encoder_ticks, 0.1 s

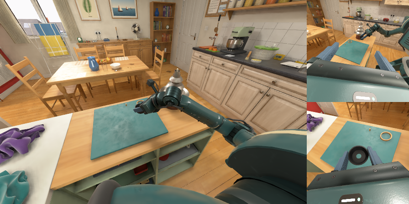R joints 37 42 -37 122 -135 66 18, 510 -116 167, 65 47 -60, 59 -81 0, 56. L joints 2 56 43 107 -49 88 -53, 362 362 357, 39 -90 -17, -91 -37 -17, 110. Torso joints 372. Base. Head -22 38. Camera 110 -32 512, 73 -29 -62, -37 -93 0
2468,2523,1628,3435,514,2804,2258,56,2071,2681,2532,3260,1496,3052,1450,110,372,0,0,2048,1802,2481

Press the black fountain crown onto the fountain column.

2506,2552,1671,3419,538,2850,2286,47,2071,2682,2532,3260,1496,3052,1450,110,372,0,0,2048,1803,2481
